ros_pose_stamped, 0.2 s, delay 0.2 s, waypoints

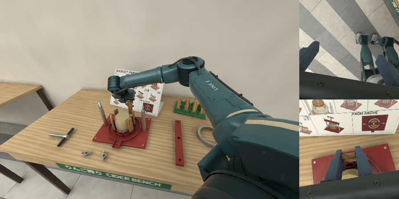R 617 -263 182, 44 -44 -79, -71 -71 0, 24. L 363 327 391, -1 -1 -100, -15 -99 1, 110. Base. Head -35 34. Camera 102 -51 551, 68 -48 -56, -58 -82 0
right_pose: {position: {x: 0.6174, y: -0.2627, z: 0.1821}, orientation: {x: 0.874, y: -0.360, z: 0.302, w: 0.125}}
right_gripper: {position: 0.0239}
left_pose: {position: {x: 0.3634, y: 0.3266, z: 0.3914}, orientation: {x: 0.997, y: -0.074, z: -0.003, w: 0.004}}
left_gripper: {position: 0.1100}
base: {forward: 0.0000, left: 0.0000, turn_left: 0.000}
head: {pan: -0.613, tilt: 0.594}

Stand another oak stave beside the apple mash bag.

right_pose: {position: {x: 0.6230, y: -0.2373, z: 0.1561}, orientation: {x: 0.874, y: -0.357, z: 0.305, w: 0.122}}
right_gripper: {position: 0.0119}
left_pose: {position: {x: 0.3638, y: 0.3267, z: 0.3911}, orientation: {x: 0.997, y: -0.074, z: -0.002, w: 0.005}}
base: {forward: 0.0000, left: 0.0001, turn_left: 0.000}
head: {pan: -0.610, tilt: 0.593}
